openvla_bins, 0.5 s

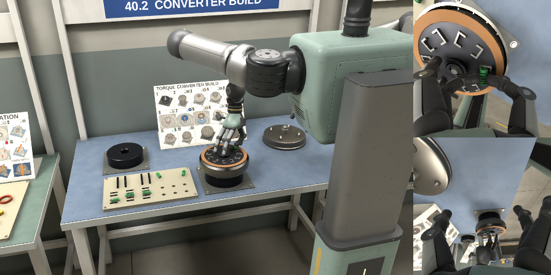R 385 -65 1493, -31 88 35, 22 43 -88, 119, tips 0 -69 145, 23 103 129, 0 67 147, -23 103 129. L 109 42 1466, -2 97 26, 74 -16 66, 8, tips 0 15 129, 23 -79 145, 0 -11 130, -23 -77 145. Base. Camera 827, -2 -88 -47

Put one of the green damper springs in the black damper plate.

128 128 128 128 128 128 240 128 128 128 128 128 128 128 128 128 128 128 128 128 133 131 147 122 146 0 128 128 128 128 128 128 128 128 128 128 128 128 128 128 128
